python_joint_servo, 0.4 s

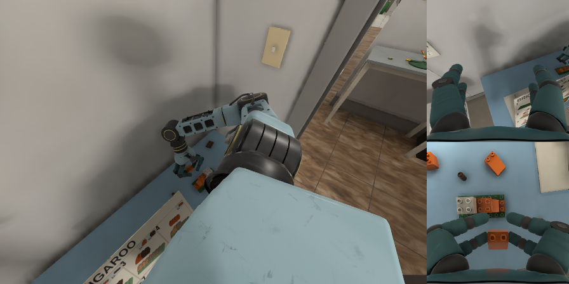R joints 14 69 -40 100 83 -88 -45, 303 -356 84, -39 17 -91, 41 91 0, 23, tips 19 -19 109, 19 19 109, -19 21 110, -19 -21 110. L joints 11 37 25 141 -104 97 -93, 423 237 438, 63 -52 -58, -63 -78 1, 112, tips 19 66 131, 19 -66 131, -19 -66 131, -19 66 131. Torso joints 757. Base. Head -67 50. Camera 83 -72 713, 25 -59 -76, -92 -39 0
right.servo_j([0.245, 1.204, -0.704, 1.737, 1.441, -1.529, -0.793])
right.gripper.move(0.023)
right.move_thumb(0.019, -0.019, 0.109)
right.move_index(0.019, 0.019, 0.109)
right.move_middle(-0.019, 0.021, 0.110)
right.move_ring(-0.019, -0.021, 0.110)
left.servo_j([0.200, 0.639, 0.437, 2.460, -1.812, 1.695, -1.620])
left.gripper.move(0.112)
left.move_thumb(0.019, 0.066, 0.131)
left.move_index(0.019, -0.066, 0.131)
left.move_middle(-0.019, -0.066, 0.131)
left.move_ring(-0.019, 0.066, 0.131)
torso.move(0.757)
base.move(0.000, 0.000, 0.000)
head.move(-1.165, 0.869)

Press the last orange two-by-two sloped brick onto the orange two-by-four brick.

right.servo_j([0.322, 1.192, -0.813, 1.842, 1.243, -1.706, -1.205])
right.move_thumb(0.019, -0.020, 0.109)
right.move_index(0.019, 0.020, 0.109)
right.move_middle(-0.019, 0.009, 0.102)
right.move_ring(-0.019, -0.008, 0.103)
head.move(-1.162, 0.869)
